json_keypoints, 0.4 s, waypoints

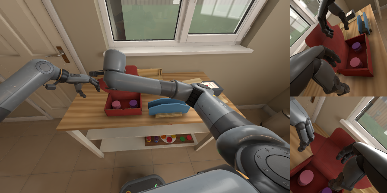R 596 33 228, 11 1 -99, 99 2 11, 58, tips 17 9 124, 27 84 125, 6 84 125, -16 84 121. L 601 194 186, 4 -10 -99, -40 91 -10, 62, tips 17 -6 124, 27 -85 125, 6 -83 125, -16 -84 121. Base. Camera 129 -18 566, 69 -16 -71, -22 -97 0
{"right": {"points": [582.3, 32.3, 347.0, 556.7, 32.8, 223.4, 634.5, 34.2, 232.1], "thumb": [17.0, 9.1, 123.6], "index": [26.9, 83.8, 124.7], "middle": [5.6, 83.9, 124.7], "ring": [-15.9, 83.9, 121.1]}, "left": {"points": [596.4, 205.7, 305.6, 584.9, 231.5, 181.9, 617.6, 156.8, 190.5], "thumb": [17.2, -5.8, 124.0], "index": [27.1, -85.3, 124.8], "middle": [5.6, -83.4, 124.6], "ring": [-15.9, -84.4, 121.1]}, "base": [0.0, 0.0, 0.000]}

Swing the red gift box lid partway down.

{"right": {"points": [601.0, -0.7, 434.1, 583.6, 0.7, 310.9, 648.9, -2.6, 319.3], "thumb": [17.0, 15.0, 123.6], "index": [26.7, 76.0, 124.8], "middle": [5.6, 76.1, 124.7], "ring": [-15.7, 76.2, 121.2]}, "left": {"points": [606.6, 171.6, 255.6, 607.6, 190.4, 131.8, 603.8, 120.0, 141.5], "thumb": [17.3, -10.2, 124.0], "index": [26.8, -77.6, 124.8], "middle": [5.6, -75.5, 124.6], "ring": [-15.7, -76.7, 121.1]}}
